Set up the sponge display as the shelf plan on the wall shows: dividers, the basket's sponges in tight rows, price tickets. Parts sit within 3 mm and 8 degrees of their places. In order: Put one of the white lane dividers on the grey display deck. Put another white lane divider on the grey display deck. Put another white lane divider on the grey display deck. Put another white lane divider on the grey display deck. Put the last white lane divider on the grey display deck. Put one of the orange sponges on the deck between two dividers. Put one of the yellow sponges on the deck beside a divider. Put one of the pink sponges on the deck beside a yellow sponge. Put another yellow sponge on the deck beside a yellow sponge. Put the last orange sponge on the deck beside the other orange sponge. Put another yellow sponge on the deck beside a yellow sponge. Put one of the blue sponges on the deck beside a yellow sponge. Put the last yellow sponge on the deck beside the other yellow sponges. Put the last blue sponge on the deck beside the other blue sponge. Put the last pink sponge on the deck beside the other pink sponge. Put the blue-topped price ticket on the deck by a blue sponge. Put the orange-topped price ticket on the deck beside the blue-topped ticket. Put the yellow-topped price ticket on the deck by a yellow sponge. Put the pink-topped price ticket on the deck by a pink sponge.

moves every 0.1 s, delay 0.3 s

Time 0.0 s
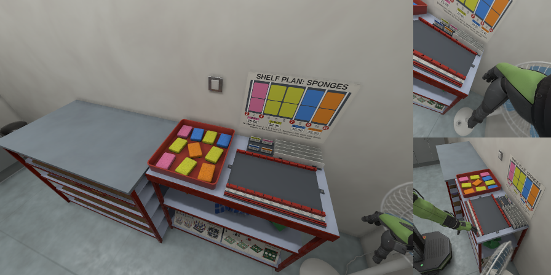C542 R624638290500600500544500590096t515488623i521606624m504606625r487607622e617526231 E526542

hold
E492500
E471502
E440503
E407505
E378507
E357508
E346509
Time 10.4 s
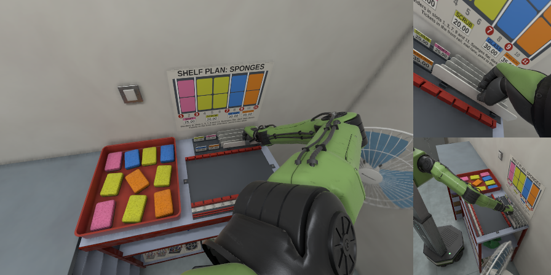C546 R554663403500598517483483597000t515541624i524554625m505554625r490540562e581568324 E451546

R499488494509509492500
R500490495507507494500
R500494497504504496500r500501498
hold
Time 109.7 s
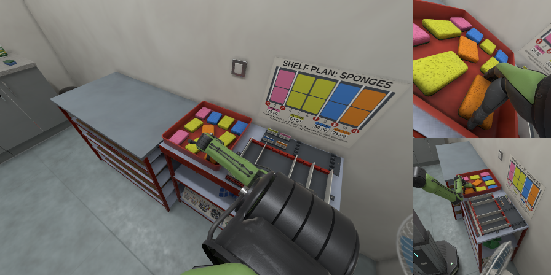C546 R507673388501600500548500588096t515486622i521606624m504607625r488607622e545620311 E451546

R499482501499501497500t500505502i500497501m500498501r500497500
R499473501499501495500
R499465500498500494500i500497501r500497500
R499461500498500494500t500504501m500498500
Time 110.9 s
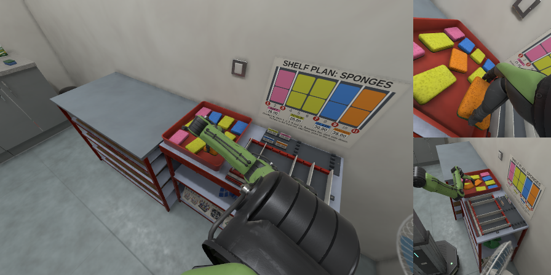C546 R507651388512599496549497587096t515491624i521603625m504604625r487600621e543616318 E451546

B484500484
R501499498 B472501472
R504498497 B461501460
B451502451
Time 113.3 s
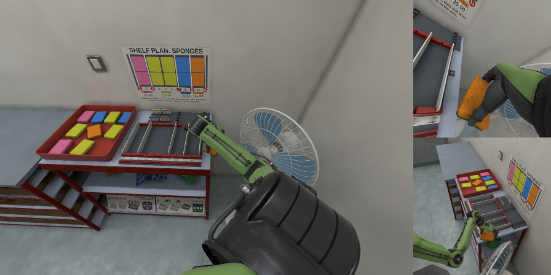C546 R507651388512599496550497587096t516491624i521603625m504604625r487599621e543616318 E451546

R486496509500494502500
R475495515499489503500
R466495519499485503500
R460497521499483503500
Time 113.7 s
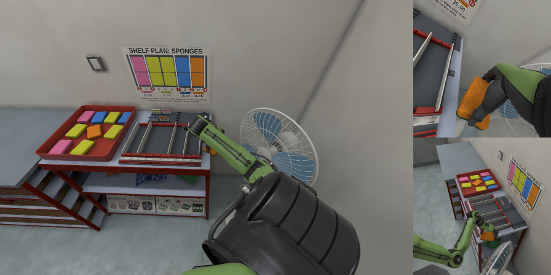C546 R506651389512599496548497587096t516491624i521603625m504604625r487599621e543616318 E451546

R458500520499483503500
R459506517499483503500
R462510513499484502500
R472515508499488502500
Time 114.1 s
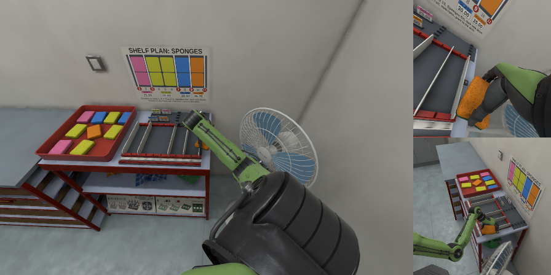C546 R495650395509600497533500594096t516491624i521603625m504604625r487599621e532616321 E451546

R483517505500493502500
R494520502500497501500
R499521500500499502500
R501523499
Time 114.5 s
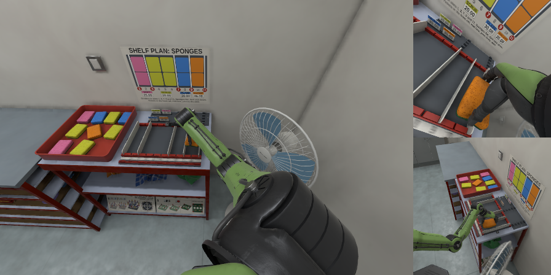C546 R478653402506600496509504600096t516491624i521603625m504604625r487599621e520615323 E451546

R501523499500500502500
R501521500
R501518500500500501500
R501513500500500501500
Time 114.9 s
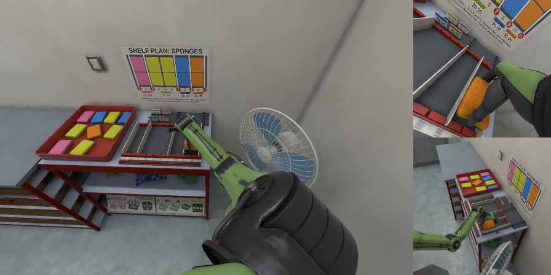C546 R476662403504600496506504600096t516491624i521603625m504604625r487599621e518616321 E451546

R501509499t499502501r500499500
Rt499499499i500502499m500502499r500503500
Rt500494497i500507497m500507497r500510498
Rt500492496i500509495m500509496r500513496
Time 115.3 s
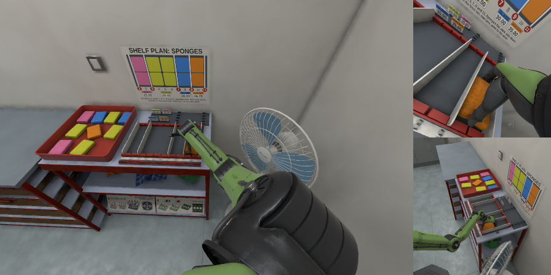C546 R477670403503600495506505600096t516491624i521603625m504604625r487599621e518617320 E451546

Rt500492496i500507496m500507497r500511496
Rr500506498
hold
Rt500499499
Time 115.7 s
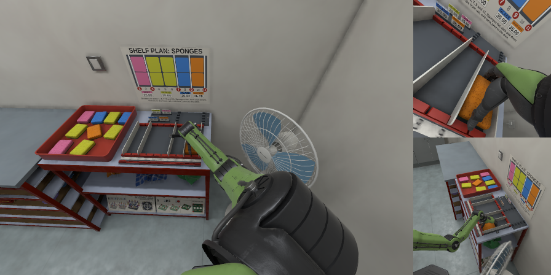C546 R477671402502600495506504600096t515484621i521609622m504610623r487608619e518617320 E451546

Rt500501500
hold
Rt500499499i500502499m500502499r500502499
R499496500
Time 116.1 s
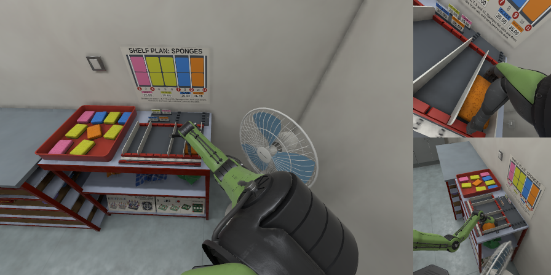C546 R477671402502600495506504600096t515479619i521613620m504613621r487614617e518617320 E451546

R499490500m500502499
R499480500501500499500
R500474500500500498500
R500474500500500498500
R499478500500500498500
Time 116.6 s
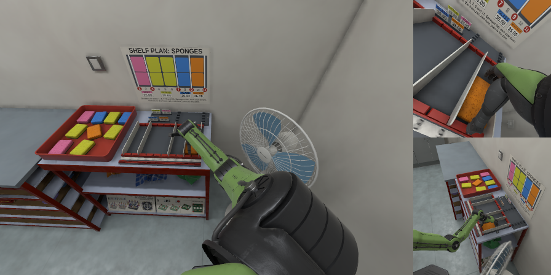C546 R476668402503600496506504600096t515479618i521615619m504615620r487616617e518617320 E451546

R499486500
R500493500
hold
hold
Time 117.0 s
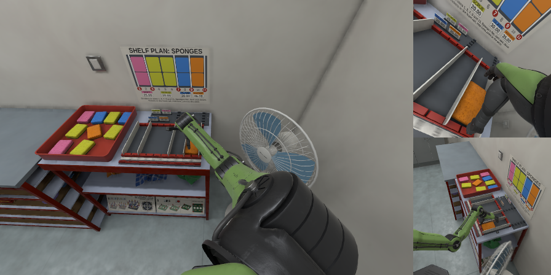C546 R476658403505600496506503600096t515479618i521615619m504616620r487616617e519616322 E451546

hold
B502500503
B509500510
B520500519
B530500525
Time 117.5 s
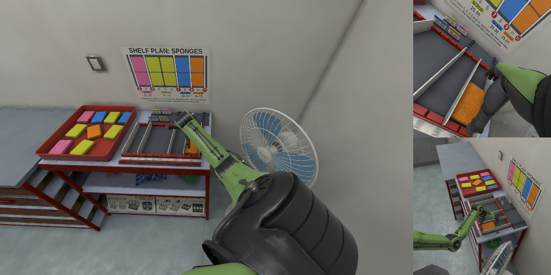C546 R477657403506600496506504600096t515479618i521615619m504616620r487616617e519616322 E451546

R495502502 B540501530
B549501540
B556501548
B561502555
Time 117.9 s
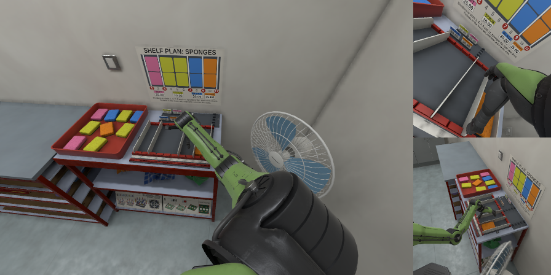C546 R476657403505600496506503600096t515479618i521615619m504616620r487616617e518616323 E451546

R498500500 B565502563
B569502567
B570503569
B569503571
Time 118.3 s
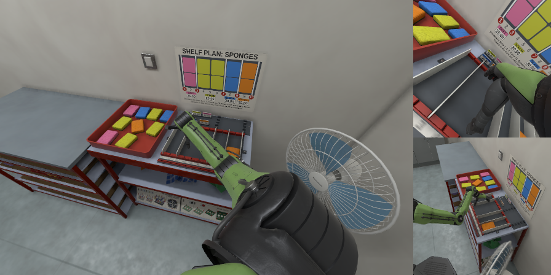C546 R476657403505600496506504600096t515479618i521615619m504616620r487616617e518615322 E451546

B566503568
B562502564
R500498498 B556502560
B550502554
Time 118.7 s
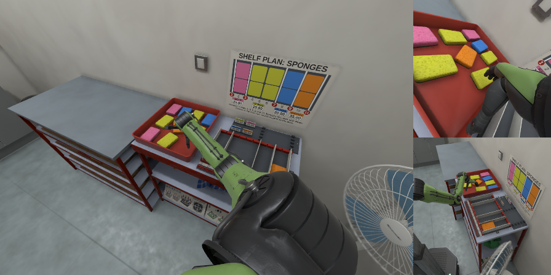C546 R476657402506600496506504600096t515479618i521615619m504616620r487616617e513615324 E451546

B541501545
R501499499 B532500534
B522500524
B512500514
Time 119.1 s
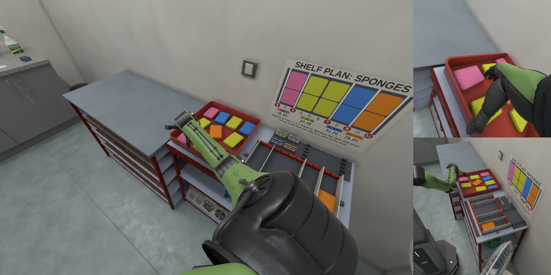C546 R476657402506600496506504600096t515479618i521615619m504616620r487616617e515615323 E451546

R503499498
hold
hold
hold
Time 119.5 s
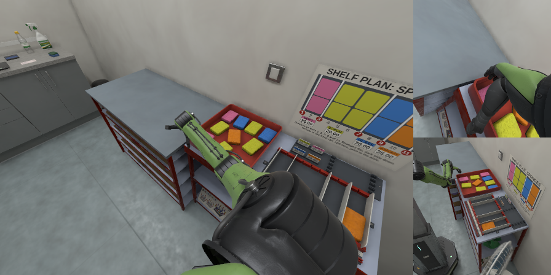C546 R477657402506600496506504600096t515479618i521615619m504616620r487616617e519615322 E451546

hold
hold
hold
R501499500t500501501i500499501m500499501r500498501
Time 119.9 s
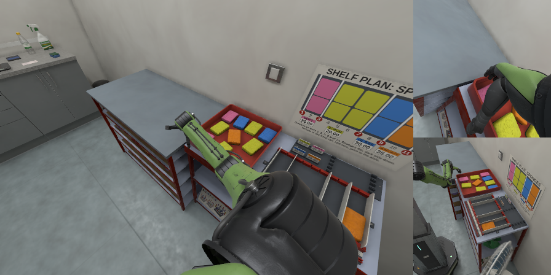C546 R476657403506600496506504600096t515479618i521615619m504616620r487616617e519616322 E451546

R506497500500503500500t500502501i500498501m500498500
R512494501500506500500t500504501i500497501m500498500
R522492501500511500500t500501500m500499500
R530490500500515500500t500502501i500498501m500499501
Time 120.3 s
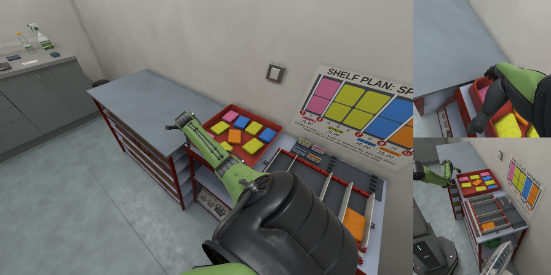C546 R477657402506600496506504600096t515479618i521615619m504616620r487616617e519616322 E451546

R534491498500518499500
R534494497500518499500
R534498495499518498500t500499500i500502499m500501500
R534500494499518498500
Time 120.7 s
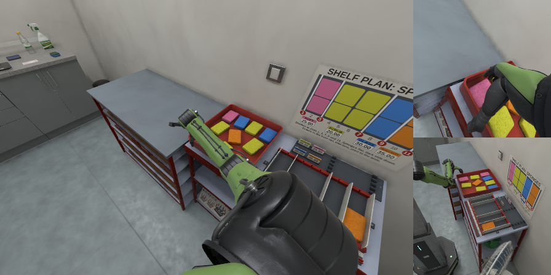C546 R483655403505600496518503598096t515481619i521612620m504614621r487615617e524615323 E451546

R534501493500519498500
R533501492501518497500
R533501491500518497500
R531502491500518497500
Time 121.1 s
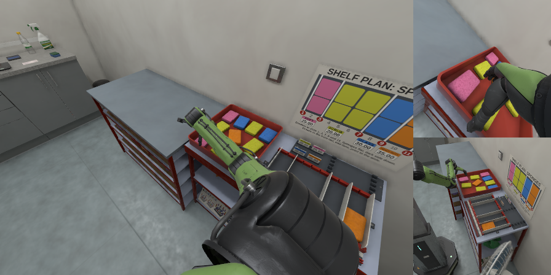C546 R497653401506600494543503590096t515482619i521612620m504613621r487614617e531613324 E451546

R529505490501517497500
R526507490501515497500
R518506493501510498500
R510504497501505499500
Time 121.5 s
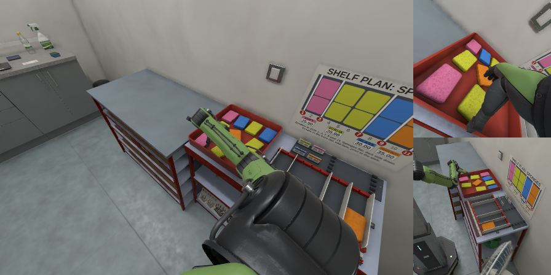C546 R512654397508599493568500573096t515481619i521613620m504614621r487614617e537612324 E451546

R504503498500502500500
R502502499500501500500
R501501499500501500500
hold
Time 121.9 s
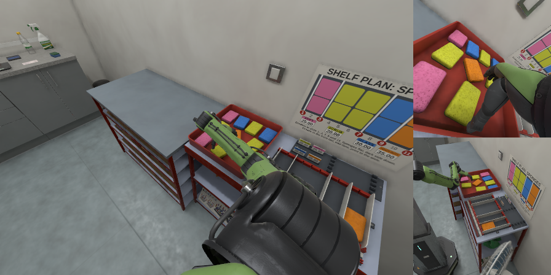C546 R520656395510599493579497562096t515481619i521613620m504614621r487614617e541612322 E451546

R500500500
hold
hold
hold
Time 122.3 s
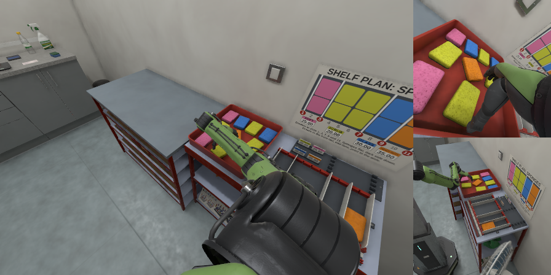C546 R521657394510599493580496560096t515481619i521613620m504614621r487614617e541612322 E451546

R498504501501500501500
R497508503502500502500
R496515504503500504500
R495520505504499505500
R497523503503499504500
R499522501503500503500
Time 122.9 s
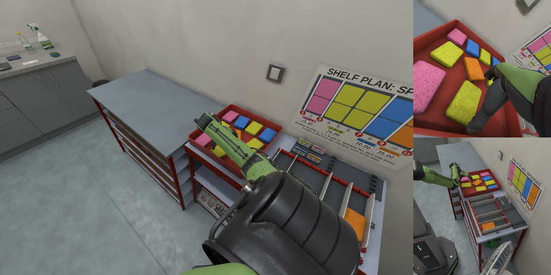C546 R520659395508599494580497560096t515481619i521613620m504614621r487614617e540613322 E451546

R500519499502500503500
R500515499502500502500
R501511500501500502500
R500508500
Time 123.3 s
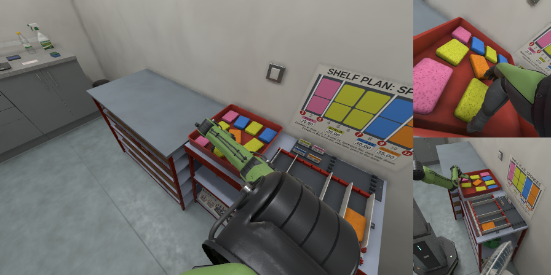C546 R519668396502600498579499561096t515481619i521613620m504614621r487614617e540615320 E451546

hold
hold
Rt500504502i500496502m500495502r500495503
Rt500505503i500491505m500495503
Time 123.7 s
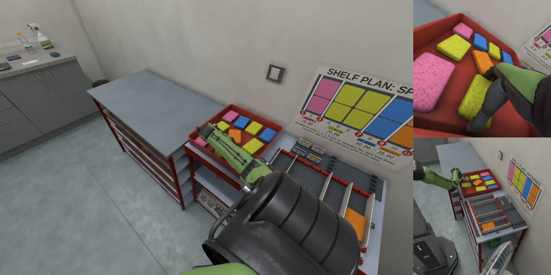C546 R519673396500600500579500561096t515481619i521613620m504614621r487614617e540616319 E451546

Rt500505503i500496503m500495503r500494503
R500500500t500504502i500495502m500495502r500494502
Ri500498501m500499500r500494501
Rt500506502i500496502m500498500r500494501
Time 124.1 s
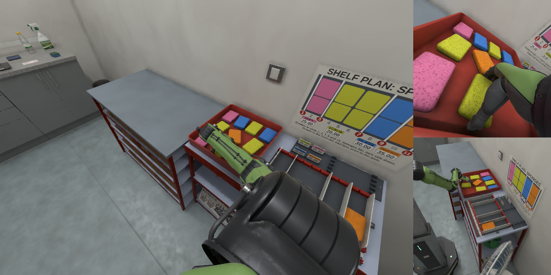C546 R519673396500600500579500561096t515483620i521611621m504611622r487612619e540616318 E451546

R500500500t500506502
R500497500
R499492500500500499500
R499482500499500498500
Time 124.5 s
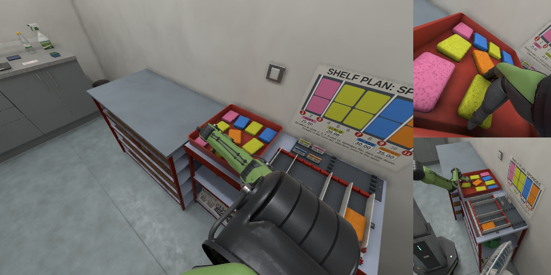C546 R519673396500600500579500561096t515486622i521608623m504608624r487605621e540616319 E451546

R499472501498500496500t500504501i500497501m500499501r500497500
R499464501497500495500
R499462500496501495500
R499467500496501496500t499506501i500495501m500496500r500495500
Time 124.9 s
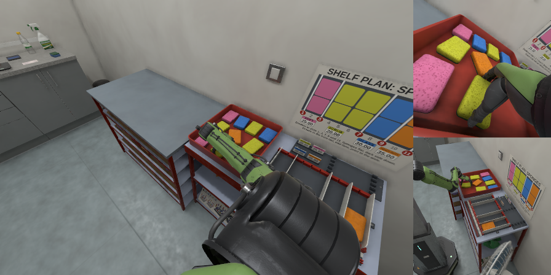C546 R519669396501600500579499561096t515489623i521605624m504607624r487603622e540615319 E451546

R499476500t499505501i500496501
R500487500499500499500
Ri500498500m500498500r500496500
Rt500503501
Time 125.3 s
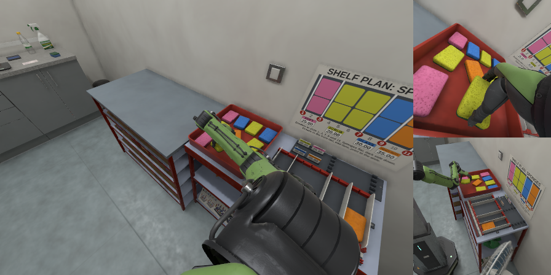C546 R519655396507600495580497560096t516490624i521603625m504605625r487601621e540612324 E451546

hold
hold
B498500499
B491500494
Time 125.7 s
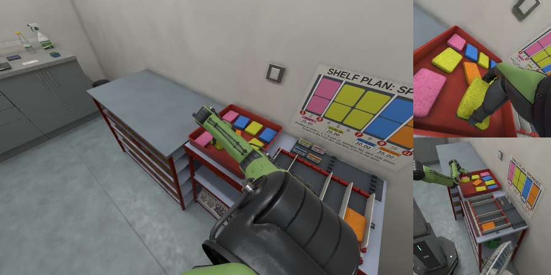C546 R519651397509599494580497560095t515492624i521601625m504602625r487598621e539611325 E451546

B479500486
B466501477
B455501469
B446502464
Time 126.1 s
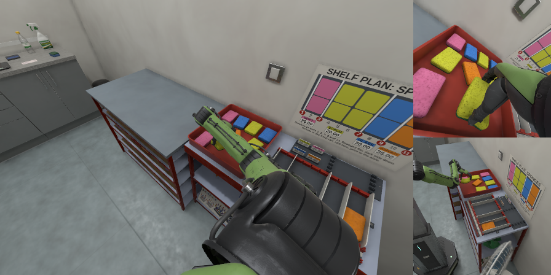C546 R519652396509599494580497560094t515492624i521601625m504602625r487597621e541611324 E451546

R501499499500500500500 B439502461
R500499499 B435503458
B433503457
R501499499 B434503458
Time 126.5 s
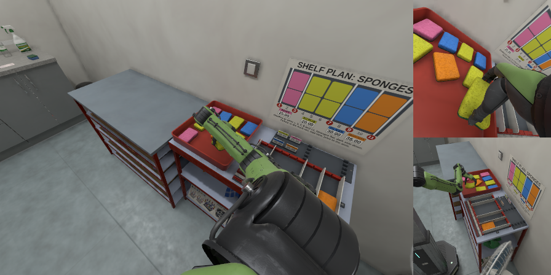C546 R519652396509599494580497560094t515492624i521601625m504602625r487597621e543611322 E451546

B438502462
B444502465
B452502470
B462501476
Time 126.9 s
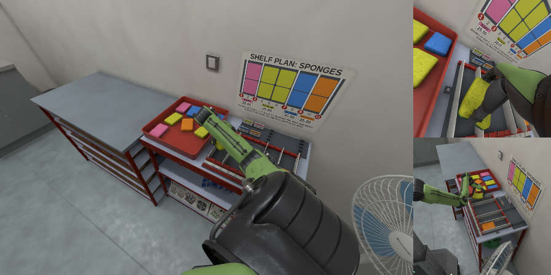C546 R519651396509599494580497560094t515492624i521601625m504602625r487597621e539611325 E451546

B475501486
R497501501 B487500493
R496501501
hold
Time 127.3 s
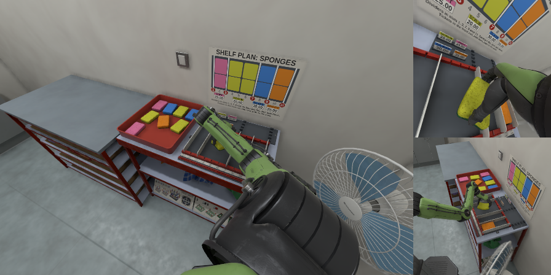C546 R519651397508599494580497560094t515492624i521601625m504602625r487597621e538611325 E451546

hold
hold
hold
hold
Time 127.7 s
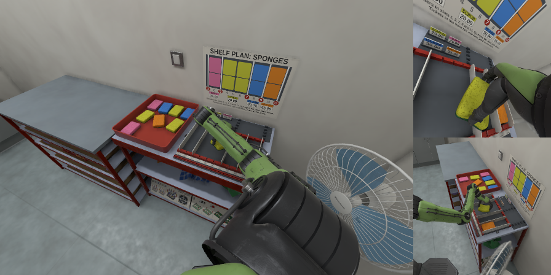C546 R519652396509599494580497560094t515492624i521601625m504602625r487597621e540611324 E451546

hold
R494498502500497500500
R489496503500493501500
R481495505499488502500
